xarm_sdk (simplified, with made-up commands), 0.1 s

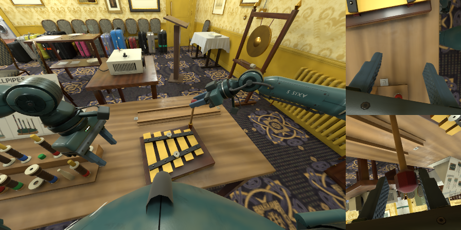R 504 -131 203, 38 67 -64, -87 50 2, 44. L 310 184 176, -3 -26 -97, -99 16 -1, 60. Base. Camera 112 -6 503, 73 -6 -69, -8 -100 0
right.set_servo_cartesian([504.1, -130.8, 203.4, 178.5, 50.3, -121.2])
right.set_gripper_position(340)
left.set_servo_cartesian([309.8, 184.0, 176.0, -179.4, -14.9, -99.4])
left.set_gripper_position(463)
base.move(0.0, 0.0, 0.0)

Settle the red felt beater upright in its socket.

right.set_servo_cartesian([504.1, -131.8, 205.4, 178.5, 50.2, -121.3])
base.move(-0.1, 0.0, 0.0)
